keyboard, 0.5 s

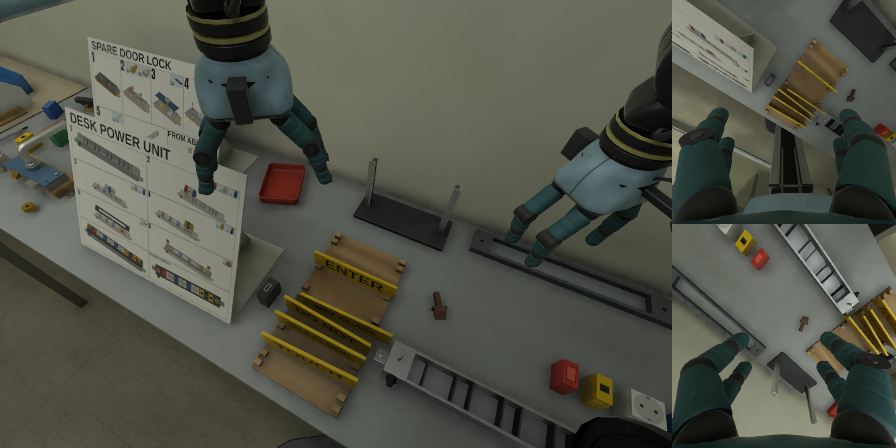R 275 320 232, 2 100 0, -95 2 -33, 74, tips 19 -44 131, 19 46 132, -19 46 132, -19 -46 132. L -81 247 274, 1 100 0, 99 -1 12, 112, tips 19 66 131, 19 -66 131, -19 -66 131, -19 66 131. Base. Head -7 52. Camera 598, 0 79 61, 100 0 0

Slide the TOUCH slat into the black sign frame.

R> a104 f53 w3 i1 q17 l1 x37 thumb 0 14 0 index 0 -15 0 middle 0 -15 0 ring 0 15 0 L> a112 r1 s13
